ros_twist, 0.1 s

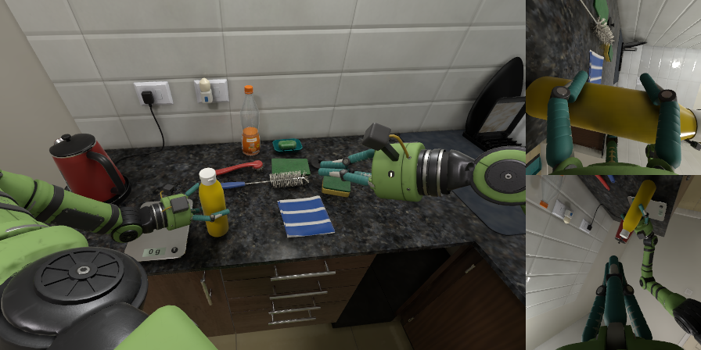R 444 172 1161, -3 90 -43, -44 -39 -80, 2. L 388 431 948, 93 -32 -20, 33 42 85, 83. Camera 115 53 1441, 58 47 -66, 63 -78 0

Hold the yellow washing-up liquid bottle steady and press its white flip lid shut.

right_twist: {linear: {x: 0.000, y: 0.000, z: 0.000}, angular: {x: 0.00, y: 0.00, z: 0.00}}
right_gripper: {position: 0.000}
left_twist: {linear: {x: -0.010, y: 0.026, z: -0.053}, angular: {x: 0.00, y: -0.01, z: 0.07}}
left_gripper: {position: 0.061}
